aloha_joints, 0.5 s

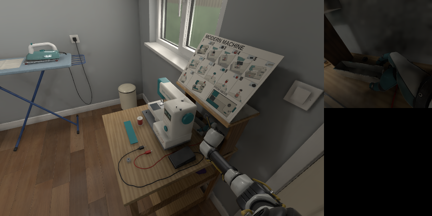R joints 7 40 66 -12 -36 128, 493 -649 766, 72 -5 -69, -6 -100 2, 64, tips 15 7 125, 24 87 125, 6 86 125, -10 40 66, -22 39 60. Torso joints 302. Base. Head -33 34. Camera 99 -54 1415, 66 -45 -61, -54 -84 3
[0.130, 0.704, 1.156, -0.213, -0.629, 2.227, 0.67, 0.015, 0.007, 0.125, 0.024, 0.087, 0.125, 0.006, 0.086, 0.125, -0.010, 0.040, 0.066, -0.022, 0.039, 0.060, 0.302, 0.000, 0.000, 0.000, -0.574, 0.593]

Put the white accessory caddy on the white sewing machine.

[0.137, 0.701, 1.153, -0.205, -0.636, 2.213, 0.58, 0.015, 0.011, 0.125, 0.024, 0.082, 0.125, 0.006, 0.081, 0.125, -0.010, 0.040, 0.066, -0.022, 0.039, 0.060, 0.302, 0.000, 0.000, 0.000, -0.572, 0.593]
